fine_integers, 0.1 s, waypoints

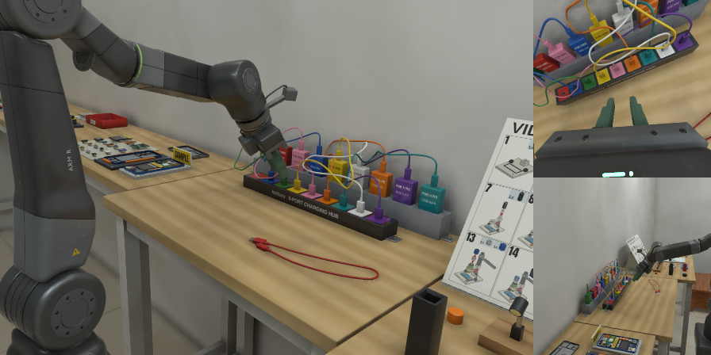R 541 7 112, 55 -1 -83, -26 -95 -17, 27. Base. Camera -130 -672 385, 65 70 -29, 74 -67 4
54093,674,11207,-28945,4573,-8709,2671,0,0,0

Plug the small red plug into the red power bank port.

50934,-2989,10464,-27928,8796,-5442,2671,27,2,-4
